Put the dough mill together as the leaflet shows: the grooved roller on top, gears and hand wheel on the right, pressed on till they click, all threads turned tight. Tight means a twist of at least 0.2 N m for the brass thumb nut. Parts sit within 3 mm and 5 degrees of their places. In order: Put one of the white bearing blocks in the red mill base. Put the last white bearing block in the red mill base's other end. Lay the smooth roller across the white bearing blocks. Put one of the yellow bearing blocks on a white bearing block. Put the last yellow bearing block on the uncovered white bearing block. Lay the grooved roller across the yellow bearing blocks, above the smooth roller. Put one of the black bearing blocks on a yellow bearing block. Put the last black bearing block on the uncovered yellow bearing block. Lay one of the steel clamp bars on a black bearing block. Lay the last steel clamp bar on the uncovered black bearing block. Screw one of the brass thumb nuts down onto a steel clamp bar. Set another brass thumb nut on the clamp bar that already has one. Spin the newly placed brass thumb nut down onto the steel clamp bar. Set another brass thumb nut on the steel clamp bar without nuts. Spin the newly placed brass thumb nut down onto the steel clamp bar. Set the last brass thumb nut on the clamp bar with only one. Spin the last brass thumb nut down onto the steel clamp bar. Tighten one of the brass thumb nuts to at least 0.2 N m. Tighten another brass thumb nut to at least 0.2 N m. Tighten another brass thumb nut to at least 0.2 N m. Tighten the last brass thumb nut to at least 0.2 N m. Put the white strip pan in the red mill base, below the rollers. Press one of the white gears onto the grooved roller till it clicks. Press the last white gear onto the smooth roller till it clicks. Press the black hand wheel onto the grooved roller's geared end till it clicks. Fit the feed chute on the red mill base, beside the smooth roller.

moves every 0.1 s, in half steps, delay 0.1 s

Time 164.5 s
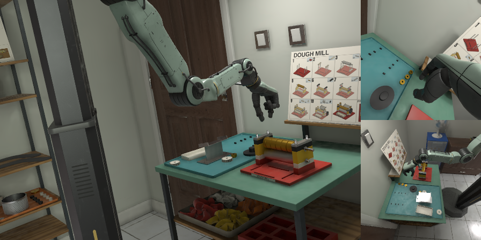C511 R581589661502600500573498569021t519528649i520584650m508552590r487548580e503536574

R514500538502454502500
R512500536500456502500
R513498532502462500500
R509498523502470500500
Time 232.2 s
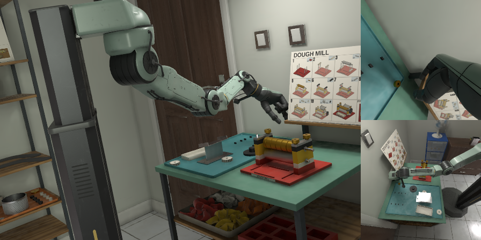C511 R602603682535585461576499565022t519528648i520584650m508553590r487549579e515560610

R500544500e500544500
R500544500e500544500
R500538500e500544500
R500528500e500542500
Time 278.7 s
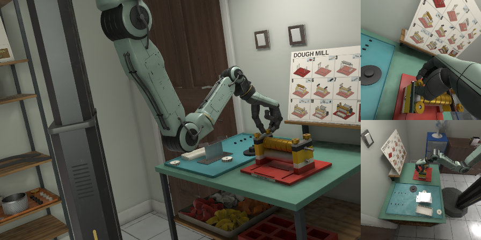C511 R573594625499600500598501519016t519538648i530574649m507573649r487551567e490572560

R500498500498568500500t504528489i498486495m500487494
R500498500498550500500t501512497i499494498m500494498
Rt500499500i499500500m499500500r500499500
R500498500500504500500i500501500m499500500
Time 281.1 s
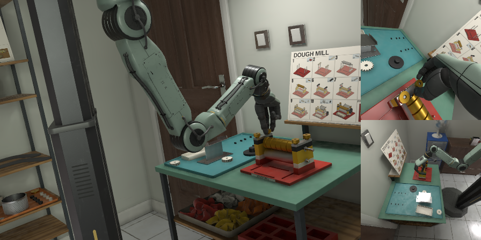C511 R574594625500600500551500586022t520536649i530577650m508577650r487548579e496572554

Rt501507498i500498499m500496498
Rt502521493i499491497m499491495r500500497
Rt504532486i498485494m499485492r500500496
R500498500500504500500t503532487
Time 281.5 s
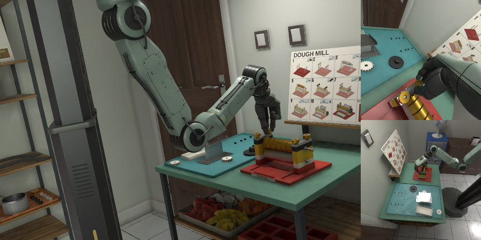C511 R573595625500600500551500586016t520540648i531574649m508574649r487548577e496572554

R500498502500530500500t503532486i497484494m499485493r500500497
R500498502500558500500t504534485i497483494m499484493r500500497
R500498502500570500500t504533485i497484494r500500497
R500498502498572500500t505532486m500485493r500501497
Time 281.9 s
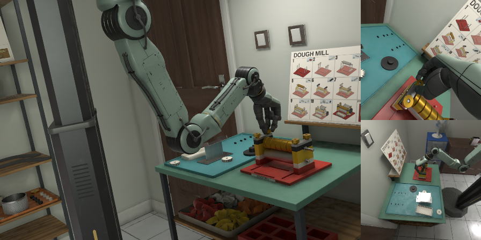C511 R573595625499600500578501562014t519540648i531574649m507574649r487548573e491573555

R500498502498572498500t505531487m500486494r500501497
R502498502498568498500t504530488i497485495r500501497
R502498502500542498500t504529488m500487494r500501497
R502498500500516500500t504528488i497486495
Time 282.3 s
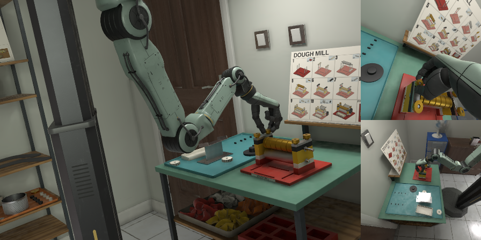C511 R573595625500600500598500522015t518540648i531574649m507574649r487550569e489573559

Rt505528489m500487495r500501498
Rt505527490m500488495r500502499
hold
R500498500500518500500
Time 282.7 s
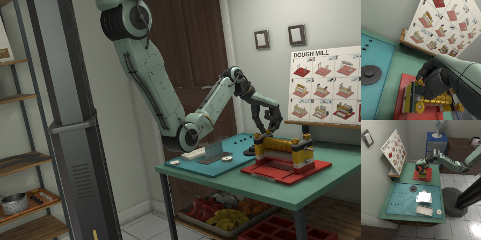C511 R573595625499600500598501521015t519540648i531574649m507574649r487552567e489573559

R500498500498548500500i497487496
R502498502498568500500t504524491i498488496m500490496
R500498500498552500500t501511497i499495498m500495498
R500498500500522500500t500501500i501500500m499500500
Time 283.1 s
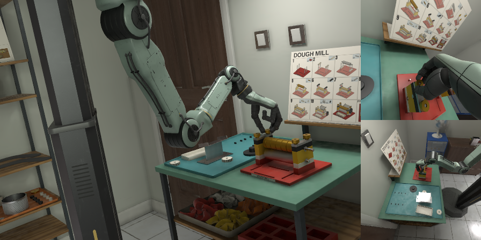C511 R573595625500600500598500482016t519540648i531574649m508574649r487552567e491570566

Rt500499500i500501500m500500499
Rm500501500
Rt501500500i499501500
Rt501499500i499502500m500502500
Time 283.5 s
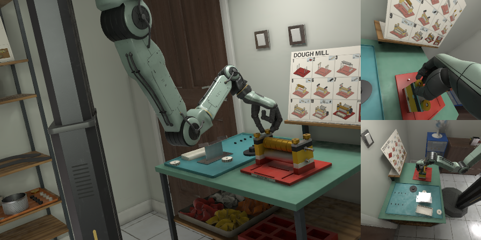C511 R573594625499600500598501480020t518537649i531576650m507576649r487552567e492570566

Rt501494500i500506500m500506500r500499502
Rt501493500i500507500m501507500r500498506
Rt501495500i500505500m501504500r500499506
Rt500499500i500501500m501500500r500499507
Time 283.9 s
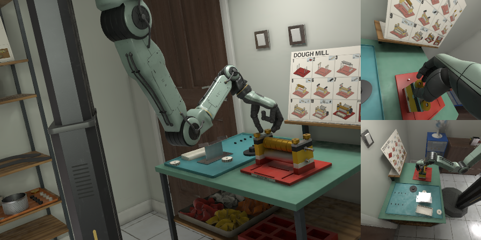C511 R573594625499600500598501480032t519531649i531582650m508582649r487550571e492570566

R500500500500478500500i500499500r500499506
R500500500500446500500r500498505
R500500498500428500500
R500500496502424500500
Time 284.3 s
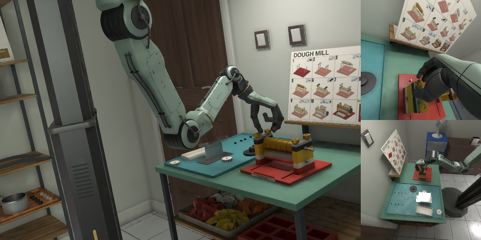C511 R573594625499600499600501507031t519531649i531582650m509581649r487549579e490571563

R500500498502426500500r500500501
R500500498502428500500
R502498500502428500500
R502500498502428500500
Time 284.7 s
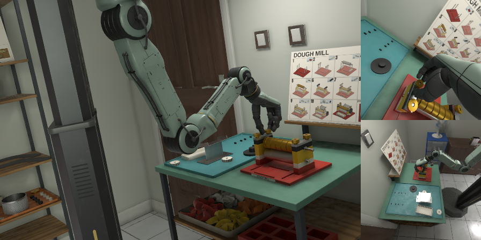C511 R573594625499600499577501564031t519531649i531581650m509581649r487548580e492573555

R502498498502432500500t500501500
R502498498502456500500t500505500i500496500m500496500
Rt500508500i500493500m500493500
Rt500504500i500491500m500496500
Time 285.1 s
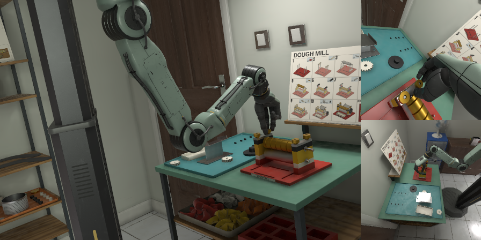C511 R574594625500600499551500586023t519535649i531578650m509577649r487548580e496572554

Rt500504500i500496500m500496500
Rt501505498i499499499m499498499
Rt502520494i498493497m499491497r500500497
Rt504533487i497485494m499486493r500500496
R500498500500502500500t505536485i497482494m499483493
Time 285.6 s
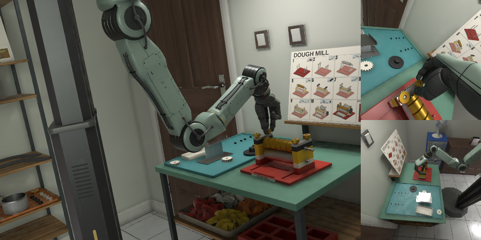C511 R573594625500600500552501586018t519538648i531575649m508575649r487549578e496572554

R500498502500526500500t505536485r500500497
R500500502500556500500m499483493r500500497
R498500502500570500500r500500497
R500500502500572500500t506535485m500485493r500500497
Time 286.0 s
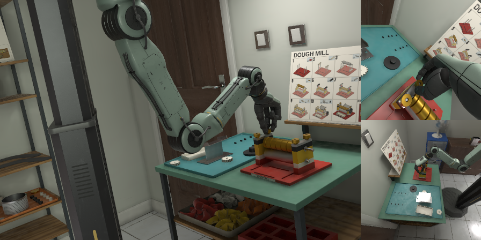C511 R573594625499600500573501568016t518539648i530575649m507574649r487549574e491573555

R500500502498572500500t506534486r500501497
R500500500498570498500t507533487i498486495r500501497
R500500500498546498500t509531488i498487496m499484493r500501497
Rt510530488i498489496
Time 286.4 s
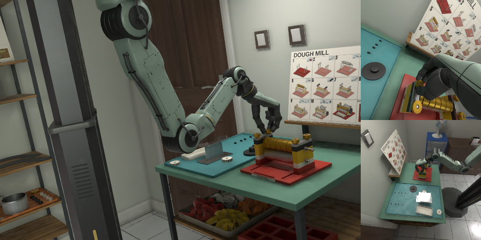C511 R573594626500600500597500524016t513539648i530572649m509576650r487550570e489573559

Rt511528490i498491497r500501498
Rt510527490m498484493r500502499
R500500496500504500500i498491497
R500500496500530502500t509526490
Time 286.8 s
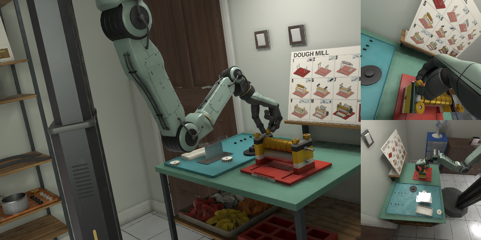C511 R573594626500600500598500521016t516539648i531572649m508576650r487551568e489573559

R502500498500560502500
R502500498498568500500t506519494i498492497m500490496
R500498498498542500500t501506499i499498499m500497499
Rt500499500i500501500m500501500
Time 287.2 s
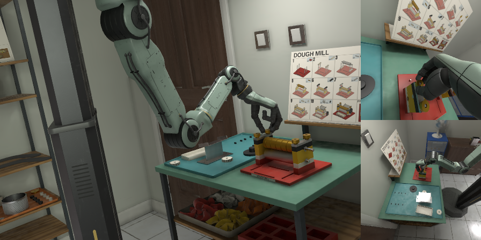C511 R573594626500600500599500483015t516540648i531572649m507575649r487552568e491570566

Rt501499500
R500500496500502500500i500501500m500501500
Rt501500500i500501500m500501500
Rt501498500i499503500m500504500
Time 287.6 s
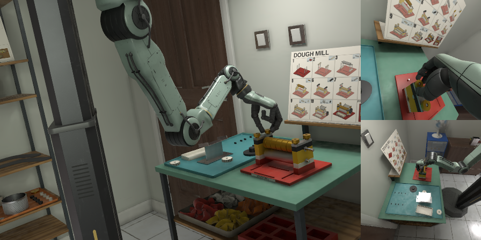C511 R573594625500600500598500480019t515537648i532575650m507576649r487552568e492570566

Rt502494500i499506500m500505500r500498504
Rt504493500i499507500m501504500r500497507
Rt503496500i500503500r500497508
R498500502500492500500r500499507
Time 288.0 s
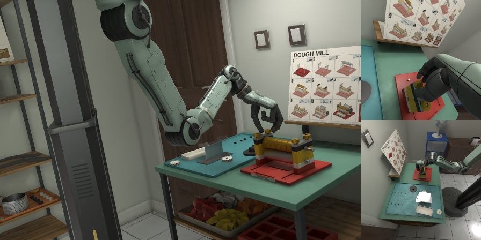C511 R573594625500600500598500479031t518531648i531582650m507581649r487549573e492570566

R498500500500464500500
R500500498500436500500r500500503
R502498498500426500500
R500498498502426500500
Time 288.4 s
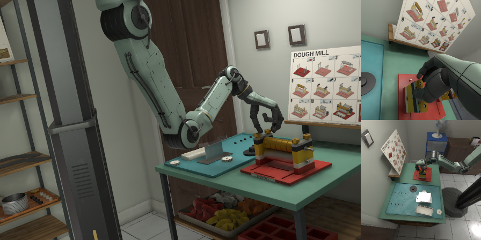C511 R573595625500600499600500505032t519530648i531581650m508581649r487548579e490572562

R500500498502426500500
R502500498502426500500
R502498498502428500500
R502498498502428500500
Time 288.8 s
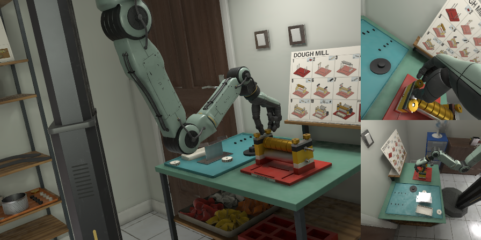C511 R573595625500600499578501563032t519530648i531581650m508581649r487548579e492573555

R502498500502440500500t500501500i500498500m500498500
R502500500502468500500t500505500i500495500m500495500
Rt500508500i500492500m500491500
Rt500509500i500496500m500496500
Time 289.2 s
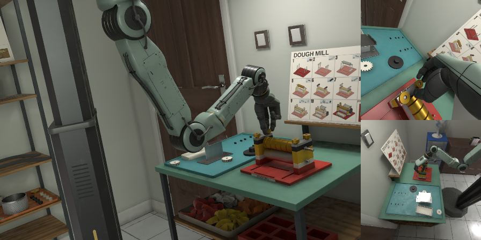C511 R573594625500600500552500586028t519532648i531579650m508579649r487548579e496572554

R500498500t500503500i500496500m500501500
Rt501508498i499496499m500495498r500500499
Rt502521493i498489497m500487495r500500497
Rt503524491i498487495m499486494r500500496
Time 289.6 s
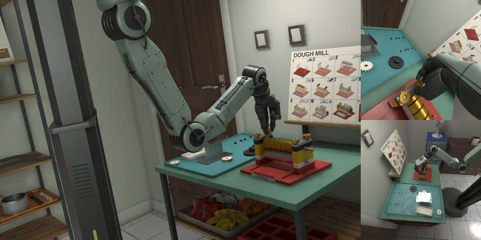C511 R573594625500600500552500586018t520538648i531574650m508575649r487548578e496572554

R500500500500510500500t503525491i498486495m499485494
R500500500500538500500t502525491r500500497
R498498500500562500500i498488496m500486495r500500497
R498498500500572500500r500500497
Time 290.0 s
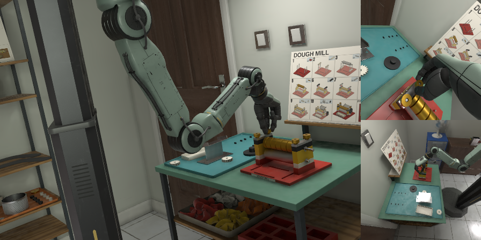C511 R573595625499600500572500569015t516539648i531572649m508574650r487548574e492573554

R500498500498572500500t507527490i497487496m499484494r500501497
R500498500498572500500t510529488i497487495m499482492r500501497
R500498498498562500500t513531488i497487495m499481491r500501497
R502498496498534500500t514530489m499480491r500501497
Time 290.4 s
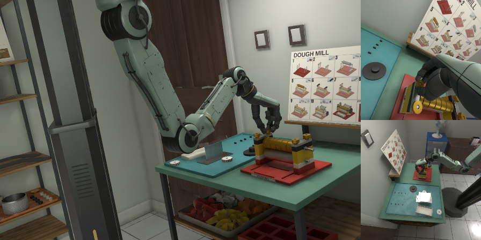C511 R573595626499600500597500525013t511541647i532569649m508576650r487549570e489573558

Rt516528490i497489496
R501498494500502500500t518526491i497491497m499481492r499502498
Rt518523493i497492498m500484494
Rt518521493i497493497m499485494
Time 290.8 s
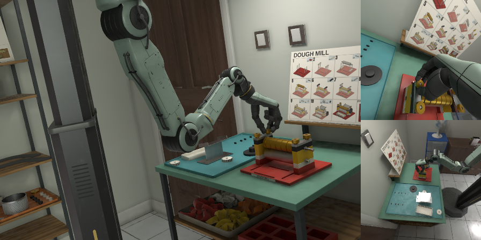C511 R573594626500600500598500522013t511540647i532569649m509576651r486551567e489573559

R502500496498514500500t518519495i497494498m499486495
R502500496498544502500t516517496m499487495
R502500496500568502500t514517495m499486494
R500500496498560500500t506509498i498497499m499492497
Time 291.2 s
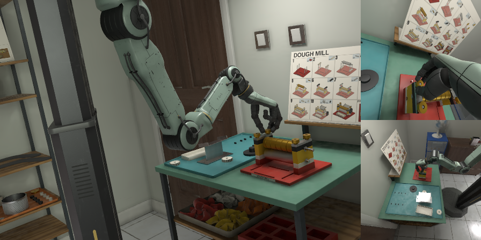C511 R573594626500600501600500494013t524540648i531568649m508576651r486552567e491571564

R499500492498532500500t491499499i501502500m500499499
Rt490495501
Rt490496500i501503501m500500499
Rt492499499i500502500m499500500
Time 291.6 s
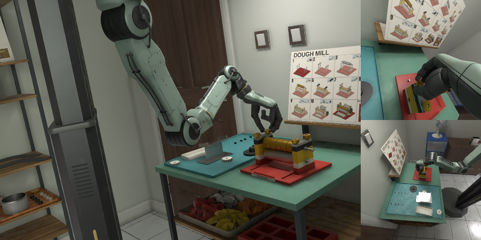C511 R573594626501600500598499480018t520537649i532571649m508577651r486552567e492570566

Ri500501500m500501500
Rt498496499i500504499m500505500r500500501
Rt501494500i500509500r500498505
Rt503494501i498509500r500499506
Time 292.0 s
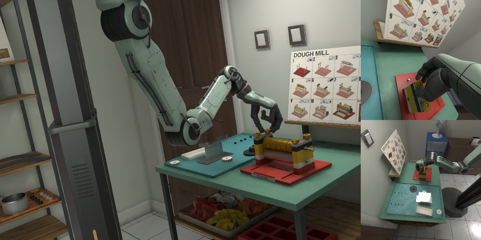C511 R573594625500600500598500480024t515534648i532575649m508580650r486552568e491570566

Rt503498501i498505501r500499506
Ri499500500r501499506
R500500500t501501500i500499500m500500499r501499505
Rt501501500r500499504
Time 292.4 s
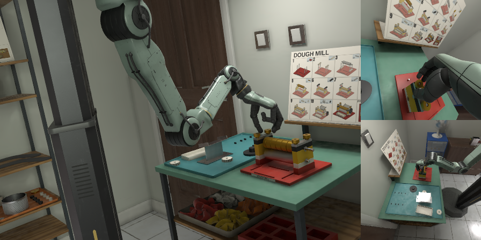C511 R573594625500600500598500480032t518531648i531581650m508582650r487549577e491570566

Rr500499503
hold
R500490500
R500470500
R507464489500490500500
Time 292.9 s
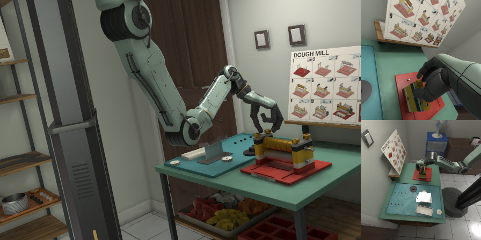C511 R573593625500600500598500480031t519531648i531581650m508582649r487548580e492570567

R519472470500472500500
R532484451500456502500t501499500
R537494442500448502500
R539498440500446500500
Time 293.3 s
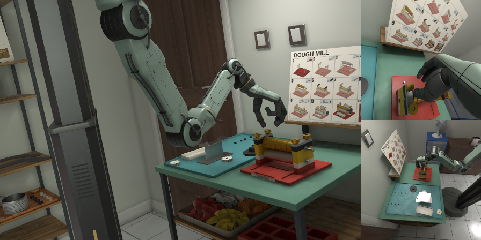C511 R578587618499600499600501505032t519531648i531581650m508582649r487548580e493571560

R539500440502444498500
R539500440502444500500
R539500438500446500500
R539500440500446500500
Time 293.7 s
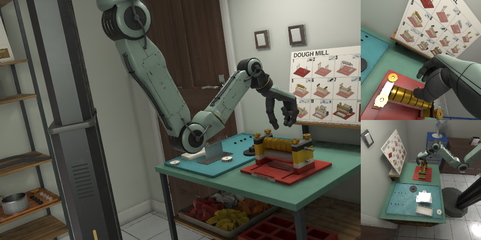C511 R587587605499600499589501546032t520530648i531581650m508582649r487548580e497572551

R539500440502444500500
R539500440502446500500i500501500
R536500444500448500500
R529502453500456500500
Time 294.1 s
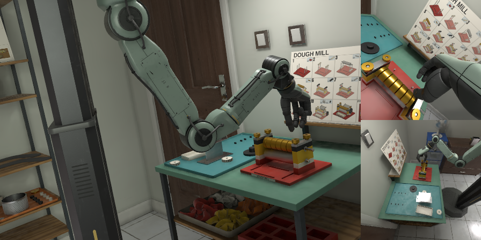C511 R595587592499600500563500578032t520530648i531582650m508582649r487548580e508569545

R522506464500468500500
R512508479500482500500
R505504492
hold
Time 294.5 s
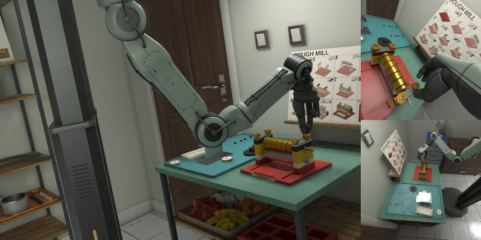C511 R599589585500600500545500589032t520530648i531582650m508582649r487548580e513566543

R500500500500500500500
hold
hold
hold
R500510500
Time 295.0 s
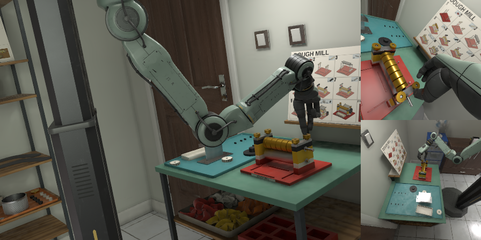C511 R599589585499600500545500589032t520530648i531582650m508582649r487548580e513566543

R500522500498500500500
R500528500
R502524502t500501500i500499500m500499500
R500514500t500505500i500495500m500495500
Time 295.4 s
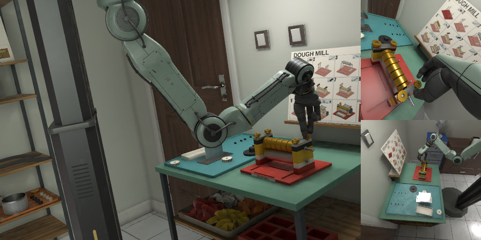C511 R599593585499600499545501589032t520530648i531582650m508582649r487548580e512567543

R500504500500500498500t500508500i500492500m500492500
Rt500509500m500496500
Rt500503500i500495500m500495500
Rt500504499i499497499m500497499
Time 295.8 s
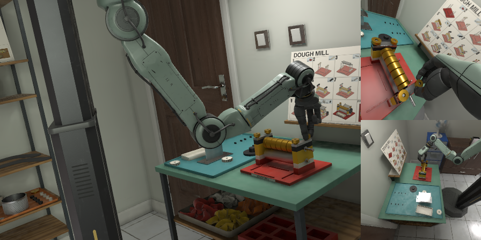C511 R600594585500600499545500589020t520537649i531575650m508576650r487548580e511567543

Rt502519494i498491497m500490496r500500497
Rt503532487i497484494m499485493r500500496
R498498500500506500500t504536484i498483493m499483492
R500498500500532500500t504536485i498482494m499482492r500500496
R500498502500560500500t503531487i497483494m499483492
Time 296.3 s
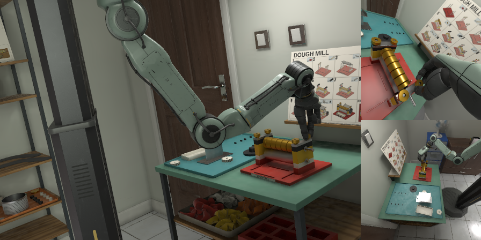C511 R600595585500600499546501589016t520539648i531574649m508575649r487548576e511568543

R498498502500574498500t504534486i496482494m499483493r500500497
R500498502498576498500t505532486i496484494m500485493r500501497
R502498502498574500500t506530488r500501497
R502498500500572498500t506529489i497485495m500486494r500501497
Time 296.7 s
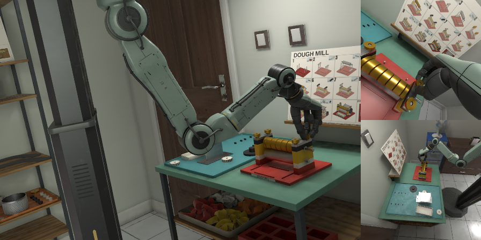C511 R599595585500600499587501549015t518540648i531573650m507573649r487549572e499572545

R500498500500570498500t506527490i497486495m500487494r500501497
R500498502498572498500t505526491i497487496m500488495
R502498502498572500500t504524491r500501498
R502498502498574500500t504524492i498488496m500489496r500502499
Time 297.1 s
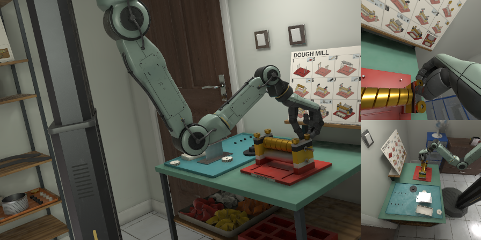C511 R599594585500600500600500496015t519539648i531573650m508573649r487550568e498572550

R502500500498576500500t504523492
R502498500498562500500t502513496i499494498m500494497r499500500
R502498500498532500500t500501500i499500500m500499500r500499500
Rt501500500i499501500m500501500
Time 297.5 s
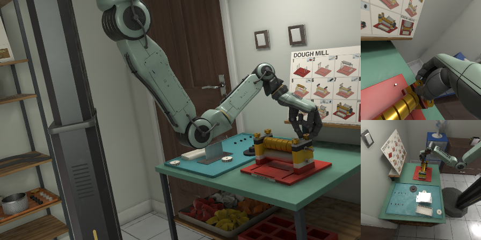C511 R599594586501600499586499450016t518538648i532573650m508574650r486551568e502569557

R500498500t501500500i499502500
Rt501500499m500501499
Ri500501500m500501500
Rt501497500i500504500m500505500
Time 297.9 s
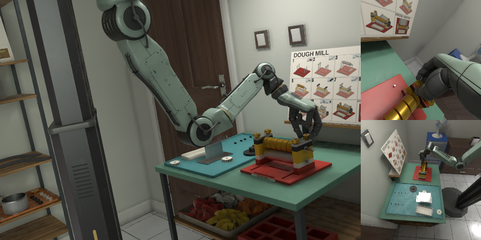C511 R599594586500600499586499449021t518536648i531576650m508575650r487551567e502569557

Rt501494500i500507500m500507500r500498506
Ri500505500m500507500r500497508
Rt500497500i500502500m500502500r500498509
R500500500500486500500r500500506
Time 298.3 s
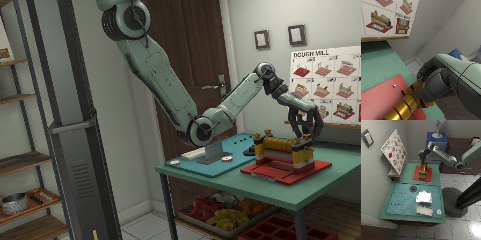C511 R599594586500600499586499449033t519531648i531582650m508583650r487548574e502569557

R500500500500454502500t500501501
R498500498500432502500r500500502
R498500496502426500500
R500500498502426500500r500500501
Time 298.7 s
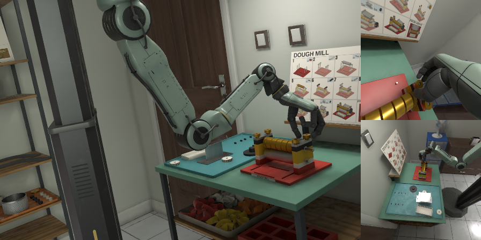C511 R599594586499600498597500476032t519531649i531581650m508582650r487548579e499571553

R500500498502428500500
R500500498502428500500
R500500498502428500500
R500500498502428500500t500502500
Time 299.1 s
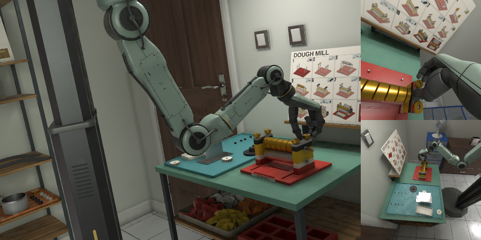C511 R599594585500600499593501538031t519531649i531581650m508582650r487548580e499572545

R500500498502446500500t500505500i500496500m500496500
R500500500502476500500t500506500i500495500m500493500
Rt500506500i500495500m500495500
R500500500t500506500i500495500m500495500
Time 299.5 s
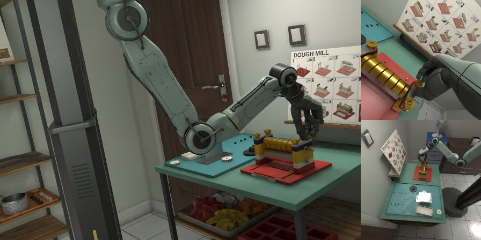C511 R599594585500600499577500564022t519536649i531577650m508577650r487548580e502571544

Rt501500499i500494500m500495500
Rt501510497i499496498m500496498r500500499
Rt503524492i498490496m499491495r500500497
Rt504533487i497486494m499488493r500500496
